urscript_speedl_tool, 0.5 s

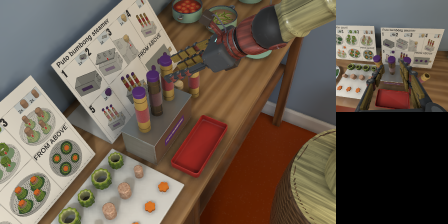R -18 667 697, -70 65 31, 40 0 92, 50. Camera 964, -5 77 64, 100 6 0

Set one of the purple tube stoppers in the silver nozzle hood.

speedl(in_tool([0.009, -0.002, 0.044, 0.00, 0.00, 0.00]), a=5)
rq_move(159)
